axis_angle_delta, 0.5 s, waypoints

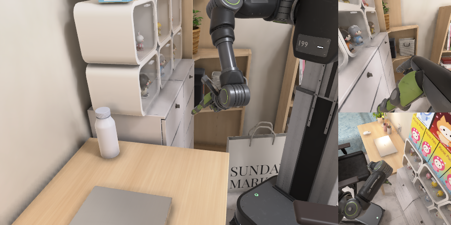R 400 -199 845, 37 -64 -67, -87 -50 0, 59, tips 17 -2 113, 18 96 110, 7 50 70, -12 47 63, -25 44 58. Camera 916 455 1268, -44 -76 -48, -85 52 -4

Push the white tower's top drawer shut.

done
